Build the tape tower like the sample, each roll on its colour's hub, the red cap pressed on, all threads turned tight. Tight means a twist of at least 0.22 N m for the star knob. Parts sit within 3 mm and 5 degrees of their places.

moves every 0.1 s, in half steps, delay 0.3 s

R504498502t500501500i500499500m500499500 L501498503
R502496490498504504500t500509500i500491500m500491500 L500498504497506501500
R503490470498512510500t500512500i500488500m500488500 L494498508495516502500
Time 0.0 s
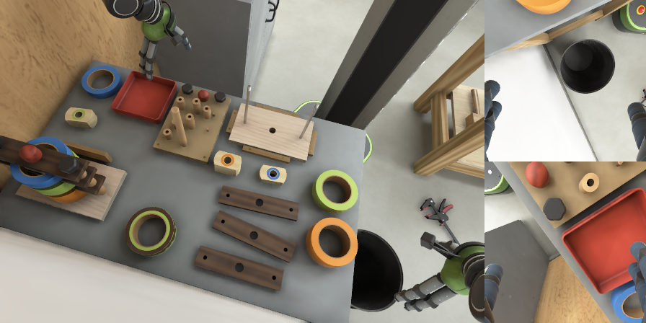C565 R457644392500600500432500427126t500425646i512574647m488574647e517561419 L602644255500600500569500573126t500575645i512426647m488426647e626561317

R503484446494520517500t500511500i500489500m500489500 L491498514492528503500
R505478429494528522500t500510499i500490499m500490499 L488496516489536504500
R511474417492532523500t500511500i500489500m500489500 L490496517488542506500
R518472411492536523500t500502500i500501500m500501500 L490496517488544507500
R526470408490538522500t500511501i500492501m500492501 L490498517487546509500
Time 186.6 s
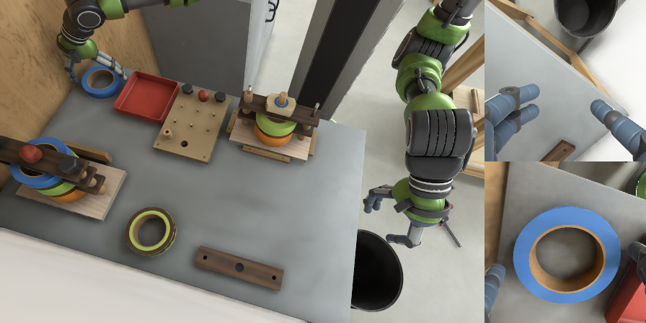C565 R400667393505600499599495512126t500428645i512571647m488581642e493605433 L584641280494599489532492406052t500535645i512466646m488466647e616615377

R507508503502500510500t500507502i500495501m500487505
R509502504503494512500t500512504i500491503m500484506
R509498504502482514500t500513503i500491503m500482506
R508496506502478514500t500496498i500503499m500490503
Rt500491497m500490503
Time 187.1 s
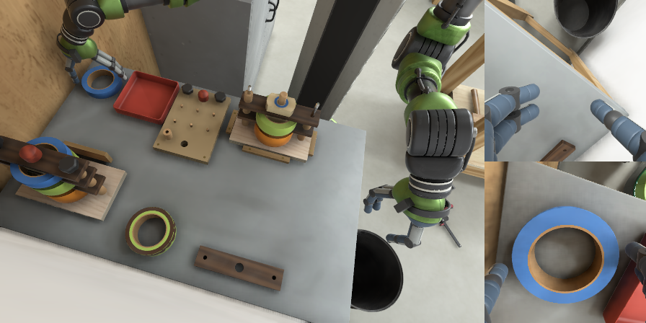C565 R401666393505600500599495512122t500433647i512567648m488578644e493606433 L584641280495599489532492406052t500535645i512466646m488466647e616615377

R504504506
Rm500499500
R502496501500498504500m500502499
hold
hold
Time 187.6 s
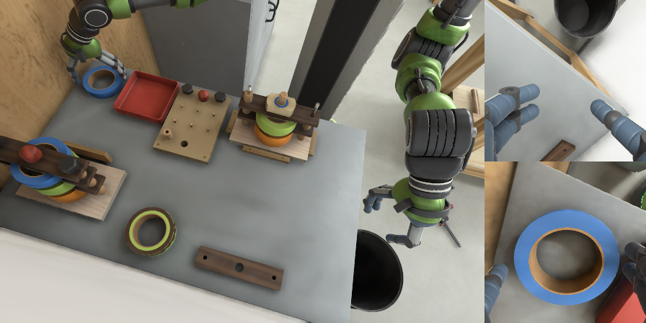C565 R402666393499600501598501522122t500429646i512569647m488568647e497608435 L584640280495599489532492406052t500535645i512466646m488466647e616615377

R504506502501500498500m500501500
R504514500500500496500
R504518500
R503516499499500497500
R502510501499500497500
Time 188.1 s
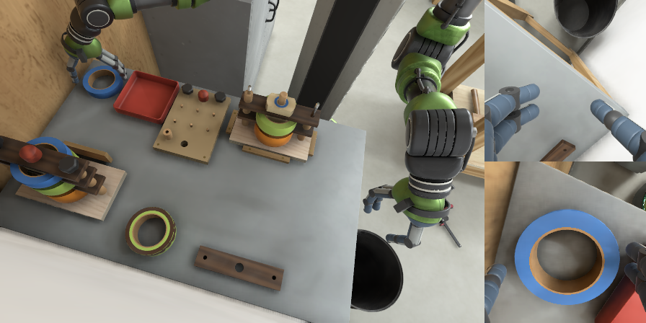C565 R402667393499600501597501522124t500429646i512569647m488570646e497608435 L584640280495599489532492406052t500535645i512466646m488466647e616615377

hold
hold
hold
R502500501t500505500i500495500m500495500
hold
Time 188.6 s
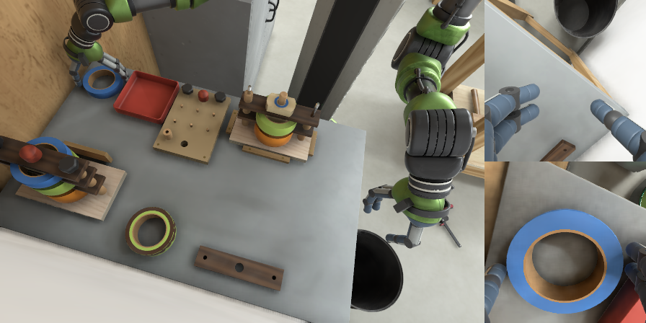C565 R402669393501600501597499522124t500429646i512569647m488570646e496607435 L584640280495599489532492406052t500535645i512466646m488466647e616615377

Rm500495500
R502500501t500504500i500496500m500495500
Rt500504500i500496500m500495500
Rt500504500i500496500m500495500
Rt500499500i500496500m500499500
Rt500503501i500498501m500497501
Rt500512502i500492501m500491501
Rt500522502i500487502m500485502
Rt500523502i500484502m500483502
R502494501t500522501i500483501m500482501
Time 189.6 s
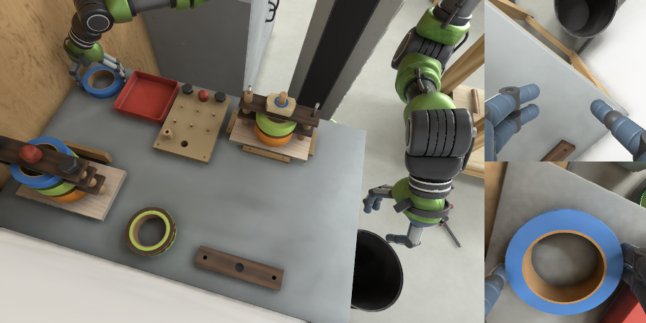C565 R402670393501600501597499522108t500435646i512561647m488561647e496607435 L584640280495599489532492406052t500535645i512466646m488466647e616615377

R509468500i500482501m500481501
R520438496
R545412488499496502500
R572406479500492500500
R600414472500490500500
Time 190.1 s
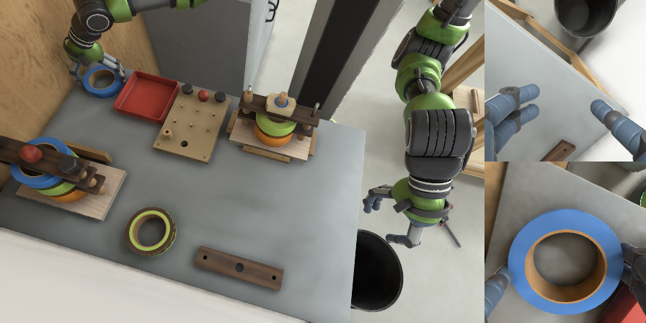C565 R403668393501600501597499522102t500440646i512559647m488559647e497608435 L584641280495599489532492406052t500535645i512466646m488466647e616615377

R616424466500488500500
R625436464500486500500
R630442464501484498500
R631446462501484498500
R631448462501482498500
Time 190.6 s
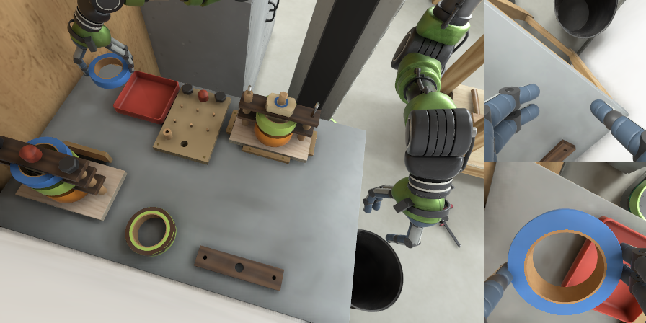C565 R419650388500600500596500528101t500440646i512559647m488559647e510612438 L584640280495599489532492406052t500535645i512466646m488466647e616615377

R631448462499482497500
R632448463499482497500
R632446463499480497500
R632446465501480498500
R630448464501480498500
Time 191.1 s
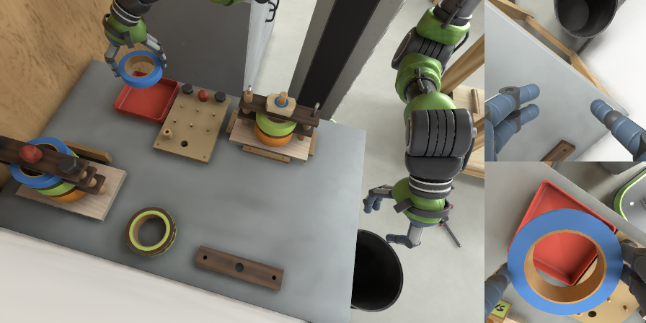C565 R446639380500600501592500540101t500440646i512559647m488559647e522615442 L584641280495599489532492406052t500535645i512466646m488466647e616615377

R631448462501480498500
R631448462499480497500
R631446462499480497500
R631446462498480499500
R631446462500480500500
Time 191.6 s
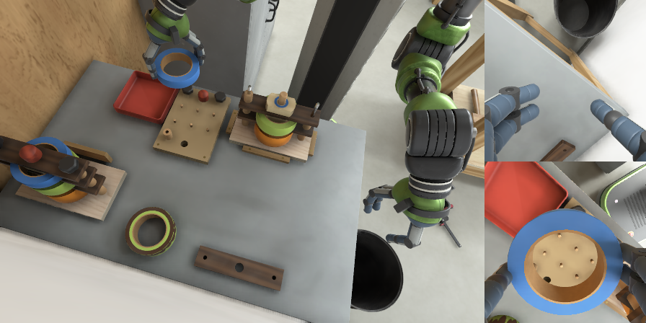C565 R473628372500600501585499552101t500440646i512559647m488559647e527615445 L584641280495599489532492406052t500535645i512466646m488466647e616615377

R631448462501480498500
R631448462501482498500
R632454460501484498500
R633462461499486497500
R636482460499486497500
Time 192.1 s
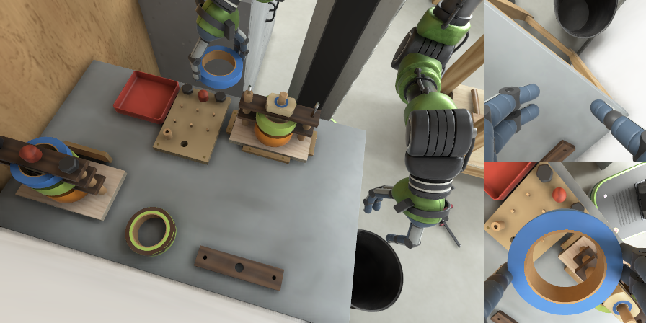C565 R500618364500600501577500564101t500440646i512559647m488559647e529615440 L584641280495599489532492406052t500535645i512466646m488466647e616615377

R630506464499488497500
R604542472500490500500
R573572481500492500500
R539586492
R516582499
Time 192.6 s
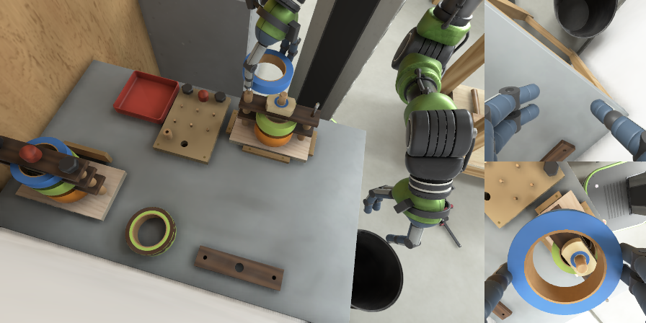C565 R527613355500600501570499571101t500440646i512559647m488559647e534614433 L584641280495599489532492406052t500535645i512466646m488466647e616615377

R504554502
R499528502
hold
hold
R501498503
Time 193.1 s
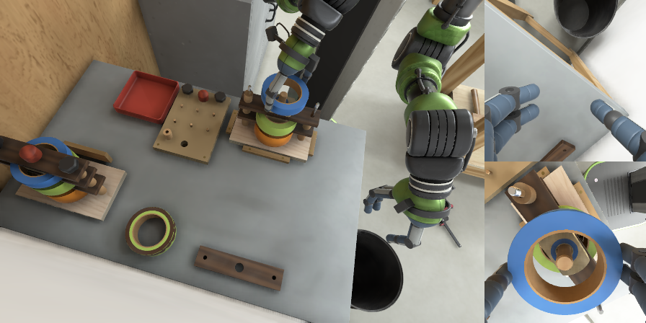C565 R534628353500600501568499573101t500440646i512559647m488559647e534615440 L584641280494599489532492406052t500535645i512466646m488466647e616615377

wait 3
R500498504
hold
hold
R498500504
R498504504502500501500
R496508503503500504500
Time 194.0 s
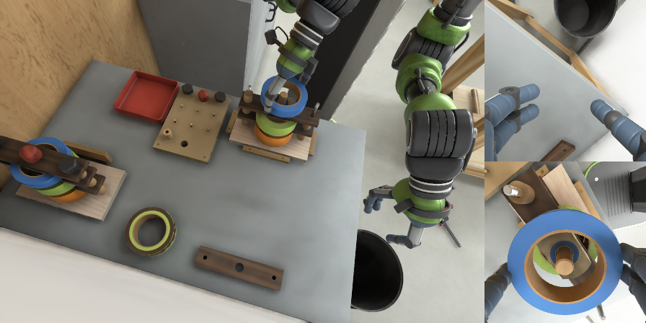C565 R534629354500600501568499573101t500440646i512559647m488559647e534615440 L584641280494599489532492406052t500535645i512466646m488466647e616615377

R498510504505500504500
R498510504
R498510504
R499510502
R501510503
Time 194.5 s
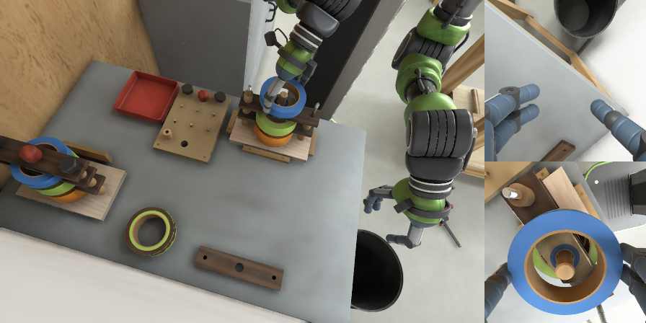C565 R533630354498600503568499573101t500440646i512559647m488559647e534615440 L584641280494599489532492406052t500535645i512466646m488466647e616615377

R501508503
hold
hold
hold
R499508502
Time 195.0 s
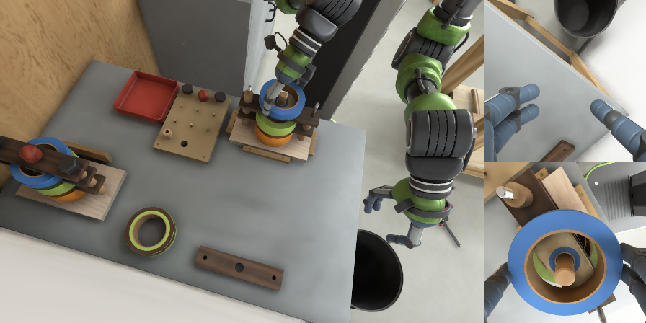C565 R533633354498600503568499573101t500440646i512559647m488559647e533615441 L584641280494599489532492406052t500535645i512466646m488466647e616615377

R499516502
R499520502
R501518503
R501512503
R501510503
hold
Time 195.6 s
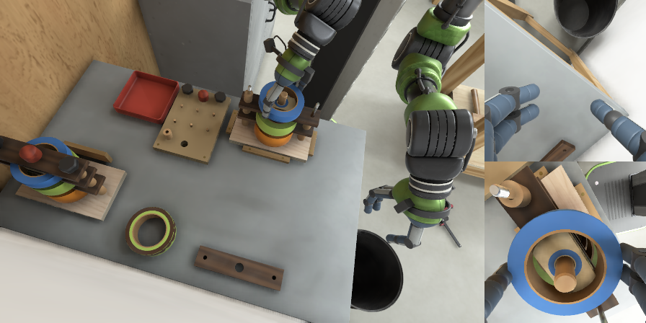C565 R533635354498600503568499573101t500440646i512559647m488559647e533615443 L584641280494599489532492406052t500535645i512466646m488466647e616615377

hold
hold
hold
Rt500510501i500492501m500491501
Rt500501500i500500501m500500501
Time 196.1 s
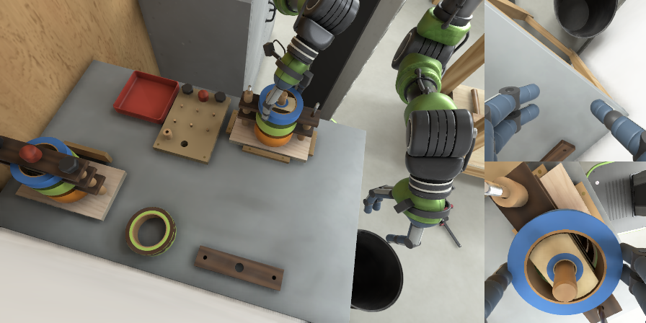C565 R533637354498600503568499573102t500440646i512559647m488559647e533615443 L584641280494599489532492406052t500535645i512466646m488466647e616615377

Rt500499500i500502500m500502500
Rt500498500i500503500m500503500
Rt500497501i500503500m500503500
Rt500493500i500507500m500507500
Rt500493500
Rt500495500i500504500m500504500
R499500502
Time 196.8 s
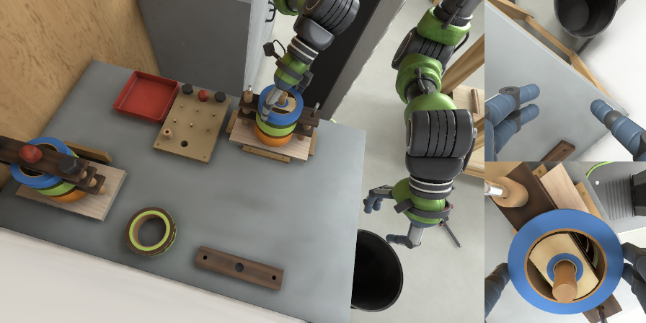C565 R533637354498600503568499573112t500435646i512565647m488565647e533615443 L584641280494599489532492406052t500535645i512466646m488466647e616615377

hold
Rt500501500
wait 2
R501484503
R501468503
R501452503
R501448503
R499460502
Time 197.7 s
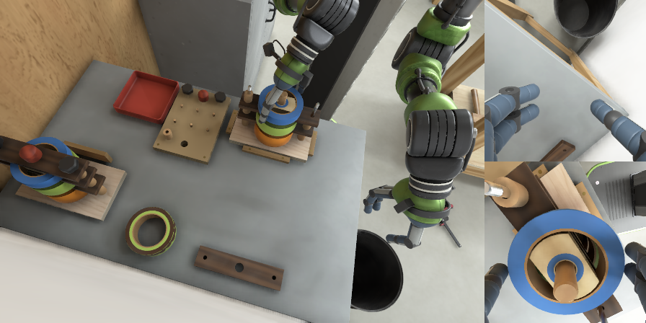C565 R533636354498600503568499573120t500431646i512569647m488569647e533615442 L584641280494599489532492406052t500535645i512466646m488466647e616615377

hold
hold
hold
R501498503
hold
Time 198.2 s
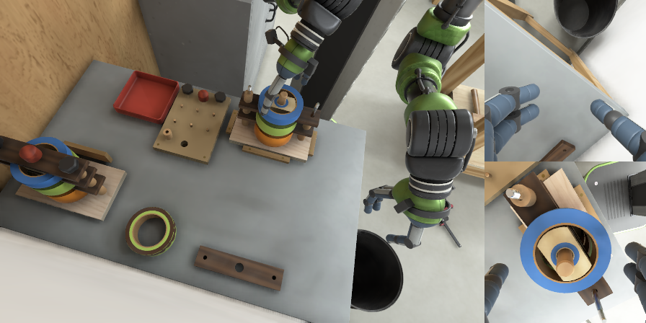C565 R533628354498600503568499573120t500431646i512569647m488569647e534615439 L584641280494599489532492406052t500535645i512466646m488466647e616615377

R495486502t500508500i500492500m500492500
R484462501t500512500i500489500m500488500
R459448498500502500500t500511500i500489500m500488500
R426450494500504500500t500511500i500490500m500489500
R397468489501506498500t500511500i500489500m500489500
R380488487499506497500t500511500i500489500m500488500
